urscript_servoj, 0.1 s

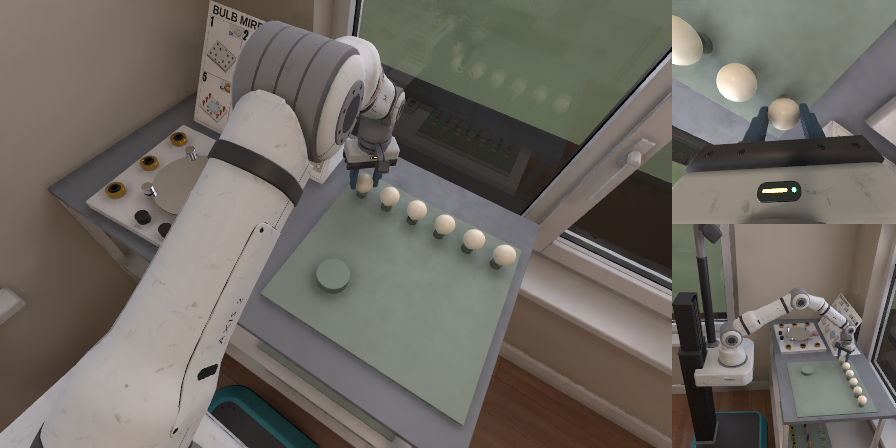R joints -9 57 72 0 51 -37, 721 104 55, 0 0 -100, -72 70 0, 44. Torso joints 480. Base. Camera 205 -106 671, 50 26 -82, 56 -82 8
servoj([-0.1561, 1.0034, 1.2506, -0.0010, 0.8834, -0.6403])
rq_move(154)
set_torso([0.480])
set_base([0.000, 0.000, 0.0000])

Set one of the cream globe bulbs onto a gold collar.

servoj([-0.1562, 0.9889, 1.2541, -0.0009, 0.8945, -0.6708])
rq_move(176)
